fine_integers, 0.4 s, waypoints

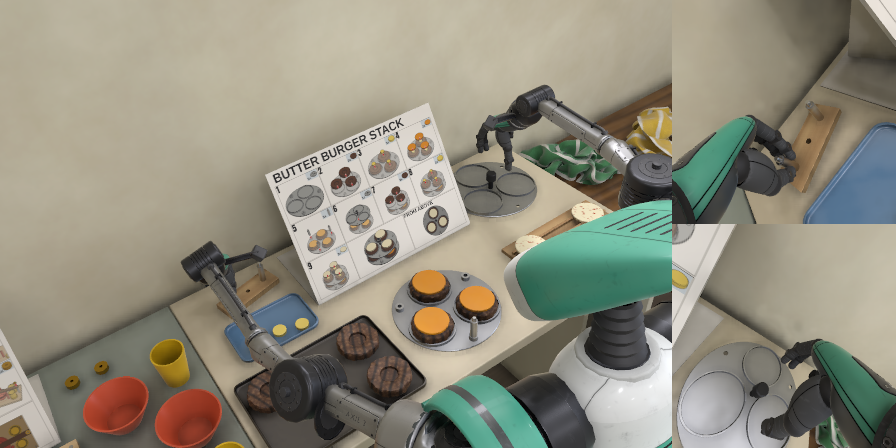R 755 -357 98, 0 -1 -100, 100 -1 0, 80, tips 15 -1 124, 23 94 125, 7 94 125, -10 40 66, -21 39 60. L 740 351 43, 0 0 -100, -96 26 0, 6, tips 15 -36 124, 24 -56 126, 7 -58 125, -10 -40 62, -21 -40 56. Base. Camera -290 501 1038, 71 -29 -64, -46 -88 -11
75462,-35732,9823,22313,22066,-126,8005,1455,-63,12420,2344,9450,12507,657,9434,12524,-1018,4048,6594,-2114,3897,5975,73965,35103,4330,-19037,24970,7,601,1494,-3605,12406,2426,-5605,12577,657,-5806,12522,-952,-4017,6222,-2086,-3952,5610,0,0,0

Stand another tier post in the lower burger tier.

75459,-35736,9829,22314,22065,-125,8055,1467,-37,12420,2340,9441,12510,655,9451,12525,-1021,4049,6552,-2119,3903,5950,73943,35048,6009,-19033,24967,8,0,1607,-4448,12168,2267,-5063,12400,639,-5475,12391,-948,-4070,5795,-2069,-4024,5279,-7,18,-1
